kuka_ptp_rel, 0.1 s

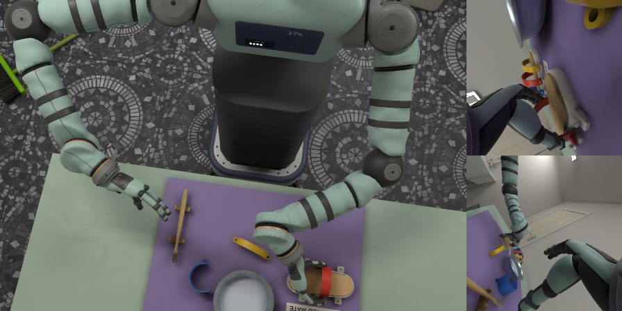R joints 60 90 -71 110 15 31 32, 507 -226 162, 50 50 -71, 16 75 64, 81, tips 13 -11 103, 18 89 104, 4 90 106. L joints 66 23 -61 74 47 -131 82, 603 185 44, -2 82 -57, -100 -3 -1, 67, tips 10 1 105, 17 -80 105, 3 -78 105. Torso joints 225. Base. Camera 642 -23 1170, -27 -4 -96, -15 99 0

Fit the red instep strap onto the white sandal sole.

R: PTP_REL {A1 0.10, A2 -0.09, A3 -0.07, A4 -0.10, A5 -0.08, A6 -0.02, A7 0.11}
L: PTP_REL {A1 -0.05, A2 -0.09, A3 -0.29, A4 -0.40, A5 -0.27, A6 0.59, A7 -0.07}
L: GRIP(52.5)
L: SET_thumb({thumb_x -0.1, thumb_y -0.6, thumb_z -1.0})
